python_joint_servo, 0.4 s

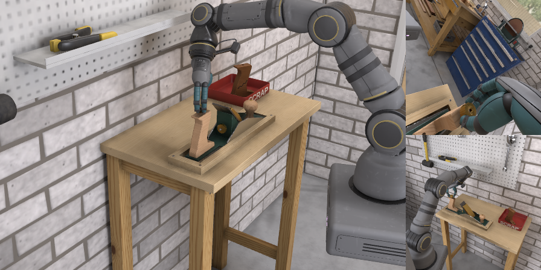R joints 19 32 2 70 34 91 -112, 501 -35 145, 0 1 -100, -4 100 1, 18, tips 12 25 104, 20 55 105, 5 55 105. Torso joints 442. Base. Camera 247 1173 669, 18 -88 -44, -98 -22 3
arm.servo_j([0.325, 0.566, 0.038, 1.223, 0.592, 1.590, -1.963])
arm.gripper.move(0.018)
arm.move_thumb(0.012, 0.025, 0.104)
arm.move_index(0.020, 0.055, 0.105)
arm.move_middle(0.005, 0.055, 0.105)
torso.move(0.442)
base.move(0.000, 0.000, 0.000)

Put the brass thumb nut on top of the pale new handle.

arm.servo_j([0.263, 0.219, -0.051, 1.718, 0.703, 0.995, -1.413])
arm.gripper.move(0.003)
arm.move_thumb(0.014, 0.035, 0.101)
arm.move_index(0.019, 0.048, 0.103)
arm.move_middle(0.005, 0.049, 0.103)
